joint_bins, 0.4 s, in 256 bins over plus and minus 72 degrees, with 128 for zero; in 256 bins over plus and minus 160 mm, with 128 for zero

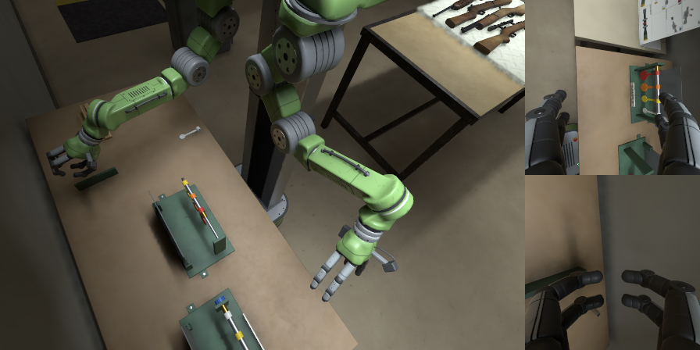R joints -7 -16 50 60 3 -56 32, 644 -168 134, 72 -7 -69, 68 -7 73, 23, tips 19 -19 131, 18 19 130, -18 20 131, -18 -20 130. L joints 85 -38 79 76 65 -119 138, 218 588 260, 43 27 -86, 90 -13 41, 126, tips 18 74 147, 18 -74 147, -18 -74 147, -18 74 147. Torso joints 840. Base. Camera 507 512 948, -40 -33 -86, -77 62 12

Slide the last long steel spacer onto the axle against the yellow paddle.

130 128 128 127 130 129 133 47 128 128 128 128 128 128 128 128 128 128 128 128 128 128 128 128 128 128 128 255 128 128 128 128 128 128 128 128 128 128 128 128 128 128 128 128
